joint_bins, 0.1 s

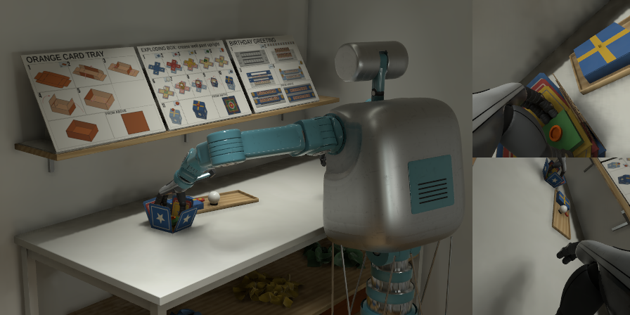R joints 44 37 -22 137 -117 100 172, 416 -165 124, 14 -12 -98, 43 90 -5, 96, tips 15 -27 114, 21 121 115, 4 121 115. L joints 73 94 -83 111 49 -46 61, 453 518 32, -1 1 -100, -92 -40 0, 52, tips 15 -11 125, 24 -78 126, 6 -79 125. Torso joints 231. Base. Camera -1413 1514 740, 81 -54 -24, -55 -83 1

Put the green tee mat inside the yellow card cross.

128 128 128 128 128 128 128 255 128 128 128 128 128 128 128 128 128 128 128 128 128 128 129 128 99 128 128 128 128 128 128 128 128 128 128 128 128 128
